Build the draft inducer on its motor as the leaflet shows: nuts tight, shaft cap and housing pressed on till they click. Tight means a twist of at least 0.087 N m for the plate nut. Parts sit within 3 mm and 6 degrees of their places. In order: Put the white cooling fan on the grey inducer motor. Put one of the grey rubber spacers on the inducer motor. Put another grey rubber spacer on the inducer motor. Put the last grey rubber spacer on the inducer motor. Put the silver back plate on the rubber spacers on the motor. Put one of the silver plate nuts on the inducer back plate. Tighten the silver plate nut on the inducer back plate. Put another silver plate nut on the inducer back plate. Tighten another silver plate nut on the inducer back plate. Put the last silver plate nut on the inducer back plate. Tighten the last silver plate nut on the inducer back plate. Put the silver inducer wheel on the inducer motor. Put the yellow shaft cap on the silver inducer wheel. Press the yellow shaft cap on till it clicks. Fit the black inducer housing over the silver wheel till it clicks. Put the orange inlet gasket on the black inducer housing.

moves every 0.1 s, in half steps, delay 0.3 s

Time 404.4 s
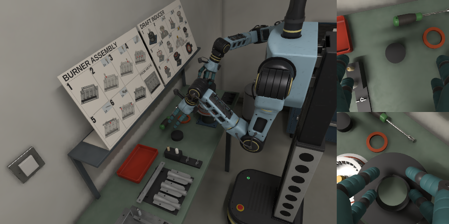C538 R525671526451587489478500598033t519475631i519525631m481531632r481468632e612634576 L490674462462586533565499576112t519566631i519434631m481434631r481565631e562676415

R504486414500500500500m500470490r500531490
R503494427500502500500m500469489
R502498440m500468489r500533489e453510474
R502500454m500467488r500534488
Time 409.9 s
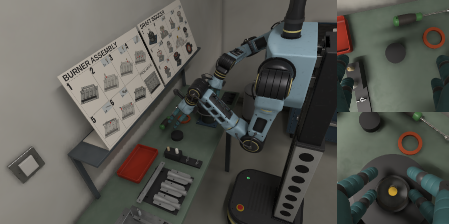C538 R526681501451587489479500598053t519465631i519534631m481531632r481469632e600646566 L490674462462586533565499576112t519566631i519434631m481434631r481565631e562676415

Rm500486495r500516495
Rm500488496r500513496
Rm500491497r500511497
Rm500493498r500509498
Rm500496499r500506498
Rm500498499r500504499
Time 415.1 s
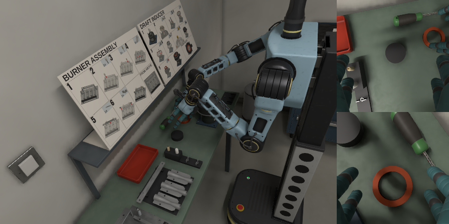C538 R490707507458587473446500584091t519446631i519553631m481554631r481446631e582648552 L490674462462586533565499576112t519566631i519434631m481434631r481565631e562676415

hold
hold
hold
hold
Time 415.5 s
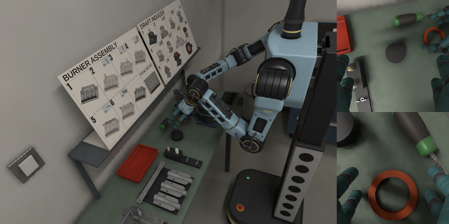C538 R489714506458587473446500584091t519446631i519553631m481554631r481446631e582650549 L490674461462586533565499576112t519566631i519434631m481434631r481565631e562676415

Rt500505500i500496500m500496500r500505500
hold
Rt500505500i500496500
R503502500t500505500i500496500m500495500r500506500
Rt500505500i500496500m500495500r500506500
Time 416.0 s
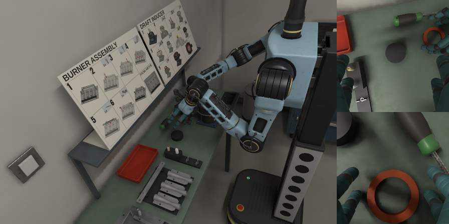C538 R489715506458587473446500584085t519450631i519551631m481553631r481447631e581650549 L490674461462586533565499576112t519566631i519434631m481434631r481565631e562676415

Rt500505500i500495500m500495500r500506500
Rt500505500i500495500m500495500r500507501
Rt500505500i500495500m500494500r500507501
Rt500505500i500495500m500494500
Rt500505500i500495500m500494500
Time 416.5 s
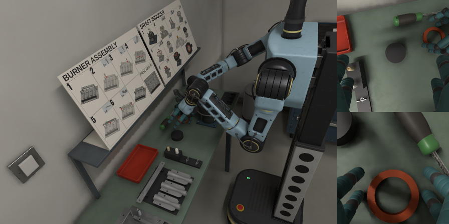C538 R489715506458587474446500584074t519456631i519546631m481550631r481450630e582650549 L490674461462586533565499576112t519566631i519434631m481434631r481565631e562676415

Rt500505500i500495500m500494500
Rt500505500i500495500m500494500r500506500
Rt500505500i500495500m500494501
Rt500505500i500495500m500494501r500501500
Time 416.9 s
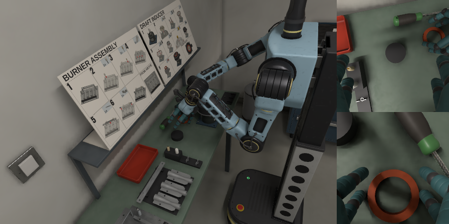C538 R489715506458587473446500584063t519462631i519541631m481546631r481451631e582650549 L490674461462586533565499576112t519566631i519434631m481434631r481565631e562676415

Rt500505500i500495500m500494501
Rt500505500i500495500
Rt500505500i500495500m500499500
Rt500505500i500495500
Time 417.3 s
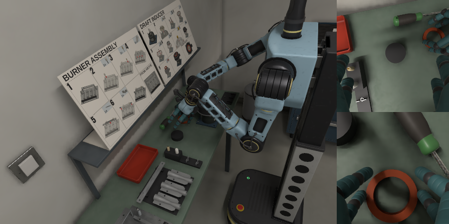C538 R489715507458587474446500584052t519468631i519536631m481543631r481453630e582650549 L490674461462586533565499576112t519566631i519434631m481434631r481565631e562676415

Rt500505500i500495500
Rt500505500i500495500
Rt500505500i500495500
Rt500505500i500494500
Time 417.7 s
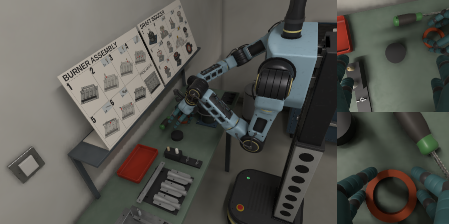C538 R489715507458587474446499584041t519474631i519531631m481543631r481452630e582650549 L490674461462586533565499576112t519566631i519434631m481434631r481565631e562676415

Rt500505500i500494500
Rt500505500i500494500
Rt500505500i500494500
Rt500505500i500494500
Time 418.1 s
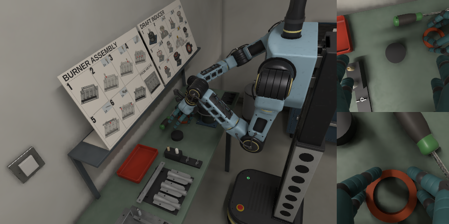C538 R489715507458587474446500584029t519480631i519525631m481543631r481453630e582650549 L490674461462586533565499576112t519566631i519434631m481434631r481565631e562676415

Rt500505500i500494500
Rt500505500i500494500
Rt500505500i500494500
Rt500505500i500494500
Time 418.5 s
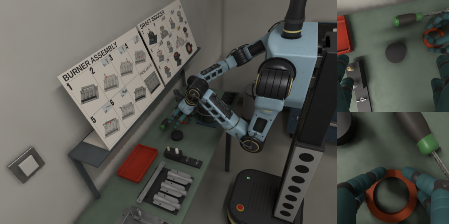C538 R489715507458587474446500584016t519486631i519518631m481543631r481453630e582650549 L490674461462586533565499576112t519566631i519434631m481434631r481565631e562676415

Rt500505500i500494500
Rt500505500i500494500
Ri500494500
Rt500501500i500498499m500497501r500504501
